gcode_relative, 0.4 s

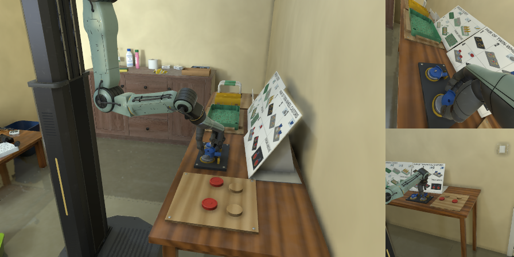R 475 -9 860, 1 0 -100, 77 64 0, 40, tips 19 26 149, 31 83 150, 8 86 150, -14 51 67. Base. Camera 515 -1022 1363, -10 92 -38, 99 11 1

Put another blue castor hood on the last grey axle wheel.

G91 G1 X-0.4 Y1.4 Z-11.0 A-1.8 B-1.7 C-4.2 S24.9
